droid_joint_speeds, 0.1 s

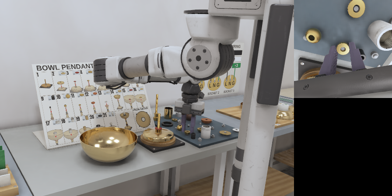R joints 17 78 101 118 105 86 -37, 327 -409 24, 0 0 -100, -99 17 0, 24. Torso joints 650. Base. Camera 179 738 425, 27 -93 -23, -96 -28 4

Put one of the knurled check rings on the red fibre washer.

[0.00, 0.06, -0.08, 0.04, -0.09, 0.05, -0.01, 1.00, 0.001, 0.000, 0.000, 0.00]
